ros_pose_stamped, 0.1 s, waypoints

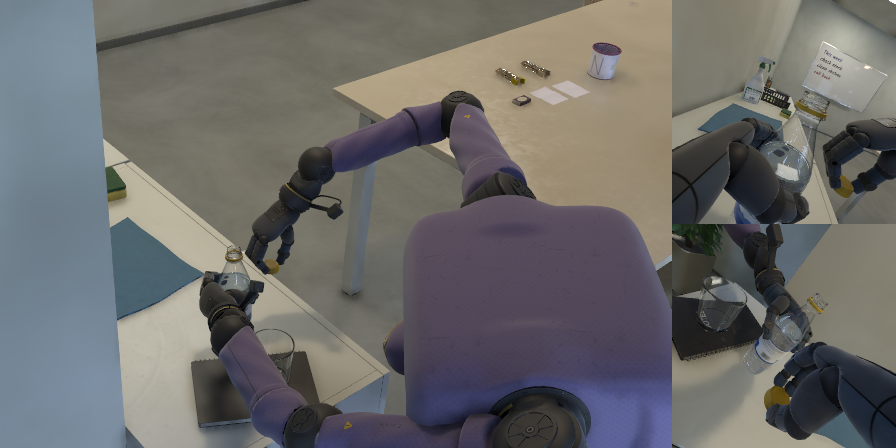R 460 -387 121, 0 -1 -100, 80 60 0, 22, tips 16 21 105, 26 59 107, 7 59 107. L 513 -301 118, -37 -83 -42, -91 41 -2, 48, tips 16 -7 105, 26 -71 107, 7 -71 107. Camera 349 945 1144, 0 -82 -57, -100 -5 8
right_pose: {position: {x: 0.4599, y: -0.3873, z: 0.1214}, orientation: {x: 0.446, y: 0.895, z: -0.004, w: 0.004}}
right_gripper: {position: 0.0222}
right_thumb: {thumb_x: 0.0163, thumb_y: 0.0213, thumb_z: 0.1055}
right_index: {index_x: 0.0263, index_y: 0.0590, index_z: 0.1067}
right_middle: {middle_x: 0.0072, middle_y: 0.0591, middle_z: 0.1067}
left_pose: {position: {x: 0.5134, y: -0.3010, z: 0.1183}, orientation: {x: 0.453, y: -0.712, z: 0.296, w: 0.447}}
left_gripper: {position: 0.0480}
left_thumb: {thumb_x: 0.0164, thumb_y: -0.0070, thumb_z: 0.1054}
left_index: {index_x: 0.0263, index_y: -0.0706, index_z: 0.1066}
left_middle: {middle_x: 0.0072, middle_y: -0.0706, middle_z: 0.1066}

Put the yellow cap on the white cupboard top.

right_pose: {position: {x: 0.4590, y: -0.3888, z: 0.1085}, orientation: {x: 0.488, y: 0.873, z: -0.005, w: 0.004}}
right_gripper: {position: 0.0077}
right_thumb: {thumb_x: 0.0189, thumb_y: 0.0553, thumb_z: 0.0905}
right_index: {index_x: 0.0263, index_y: 0.0335, index_z: 0.0946}
right_middle: {middle_x: 0.0072, middle_y: 0.0445, middle_z: 0.1016}
left_pose: {position: {x: 0.5137, y: -0.3013, z: 0.1186}, orientation: {x: 0.454, y: -0.711, z: 0.295, w: 0.448}}
left_gripper: {position: 0.0336}
left_thumb: {thumb_x: 0.0179, thumb_y: -0.0397, thumb_z: 0.0993}
left_index: {index_x: 0.0263, index_y: -0.0446, index_z: 0.0978}
left_middle: {middle_x: 0.0072, middle_y: -0.0566, middle_z: 0.1036}
